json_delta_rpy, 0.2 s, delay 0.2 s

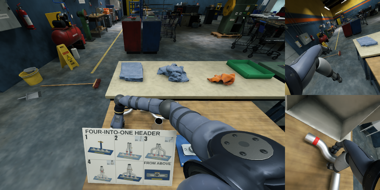R 529 -129 783, 9 -8 -99, -71 69 -12, 42, tips 15 19 124, 23 76 125, 6 76 125, -10 40 65, -21 39 59. L 559 321 1323, 33 -38 -87, -89 20 -42, 96, tips 15 12 123, 21 -106 124, 4 -106 125, -13 -107 122, -28 -104 102. Base. Head -32 42. Camera 122 -44 1451, 64 -39 -66, -53 -85 0

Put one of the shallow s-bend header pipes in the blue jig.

{"right": {"grip": 0.43, "thumb": {"thumb_x": -0.2, "thumb_y": 5.4, "thumb_z": 0.0}, "index": {"index_x": 0.0, "index_y": -4.9, "index_z": 0.0}, "middle": {"middle_x": 0.0, "middle_y": -5.1, "middle_z": 0.0}}}
